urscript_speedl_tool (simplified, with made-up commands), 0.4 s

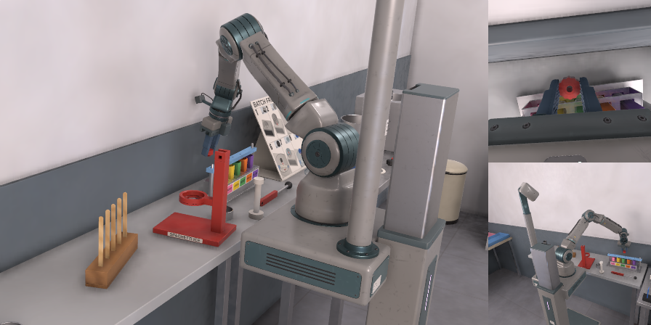R -76 578 1968, -22 97 14, 50 -1 87, 29. Base. Camera 701, 2 30 95, 100 -7 0

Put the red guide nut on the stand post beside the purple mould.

speedl(in_tool([-0.079, 0.211, -0.111, 0.15, -0.01, -0.55]), a=5)
rq_move(199)
set_base([0.000, 0.000, 0.000])
